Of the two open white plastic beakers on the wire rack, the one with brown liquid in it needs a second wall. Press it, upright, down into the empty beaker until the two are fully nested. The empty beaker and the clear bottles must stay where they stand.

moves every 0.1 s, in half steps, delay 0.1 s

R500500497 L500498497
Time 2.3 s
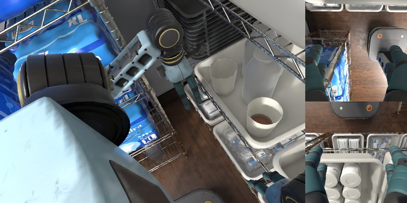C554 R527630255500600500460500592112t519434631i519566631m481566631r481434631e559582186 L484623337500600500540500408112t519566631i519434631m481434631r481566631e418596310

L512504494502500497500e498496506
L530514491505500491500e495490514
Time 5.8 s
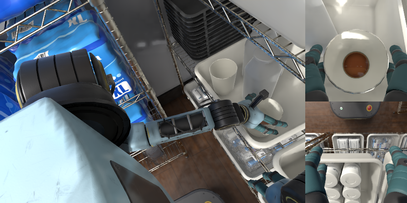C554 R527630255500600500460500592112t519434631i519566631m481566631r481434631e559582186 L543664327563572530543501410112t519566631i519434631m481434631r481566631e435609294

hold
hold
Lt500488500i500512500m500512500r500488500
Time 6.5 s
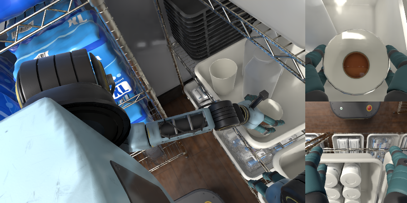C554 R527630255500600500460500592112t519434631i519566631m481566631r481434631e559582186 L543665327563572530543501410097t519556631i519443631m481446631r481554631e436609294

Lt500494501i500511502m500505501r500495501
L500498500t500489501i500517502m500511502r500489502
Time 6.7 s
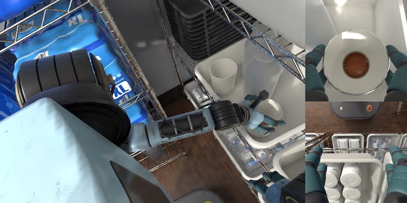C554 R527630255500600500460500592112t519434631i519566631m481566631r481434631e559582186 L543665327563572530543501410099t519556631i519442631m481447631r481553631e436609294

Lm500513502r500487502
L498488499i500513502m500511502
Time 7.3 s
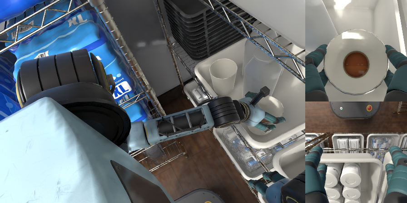C554 R528630255500600500460500592112t519434631i519566631m481566631r481434631e559582186 L543659327562572530543501410092t519553631i519446632m481449633r481551632e435608294

L490384500e485492519
L480382502e482492519
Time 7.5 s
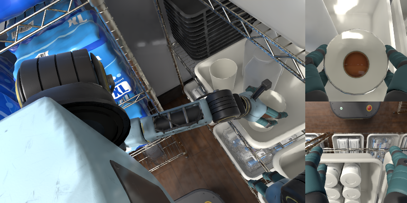C554 R527630255500600500460500592112t519434631i519566631m481566631r481434631e559581186 L542650327562572530543501410092t519553631i519446632m481449633r481551632e433608296

L474388505e480488520
L467406507e478486518
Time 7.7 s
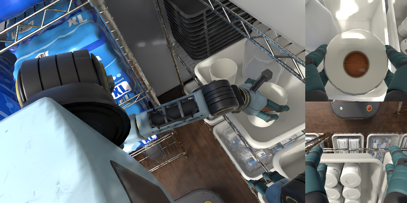C554 R527630255500600500460500592112t519434631i519566631m481566631r481434631e559582186 L541640327562572530543500410092t519553631i519446632m481449633r481551632e432607297

L465428509e475486516
L471454508
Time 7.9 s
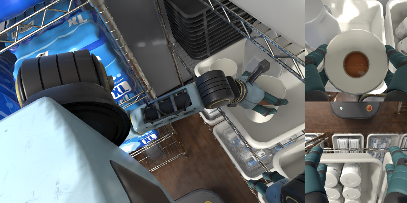C554 R527630255500600500460500592112t519434631i519566631m481566631r481434631e559581186 L538632328563572530543500410092t519553631i519446632m481449633r481551632e430606299

L482474504
hold
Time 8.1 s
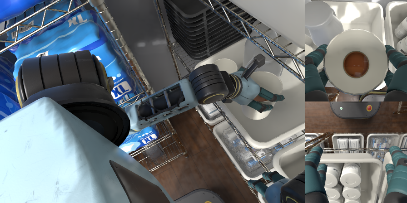C554 R527630255500600500460500592112t519434631i519566631m481566631r481434631e559582186 L536629329563572530543500410092t519553631i519446632m481449633r481551632e428605300

hold
L498498499
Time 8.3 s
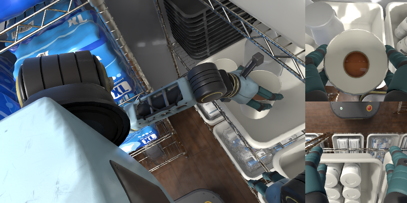C554 R527630255500600500460500592112t519434631i519566631m481566631r481434631e559582186 L535628329563572530543500410092t519553631i519446632m481449633r481551632e427604300

hold
L494498501
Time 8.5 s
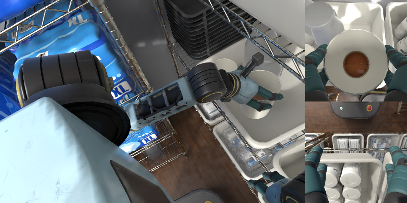C554 R528630255500600500460500592112t519434631i519566631m481566631r481434631e559582186 L535628329563572530543500410092t519553631i519446632m481449633r481551632e427604300

L481498511500496500500
L465496526500490500500
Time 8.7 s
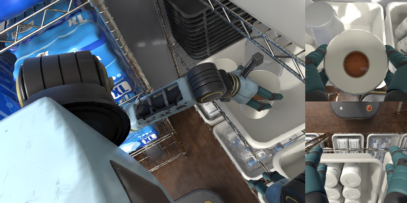C554 R527630255500600500460500592112t519434631i519566631m481566631r481434631e559582186 L535628329562572530543500410092t519553631i519446632m481449633r481551632e427604300

L448494548500484500500
L436494566500478500500
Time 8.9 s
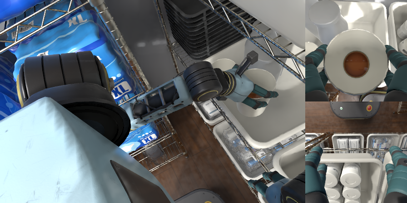C554 R528630255500600500460500592112t519434631i519566631m481566631r481434631e559582186 L532628332562572532546500411092t519553631i519446632m481449633r481551632e425603300

L436492585500472500500e471484498
L444492598500468500500e488490506
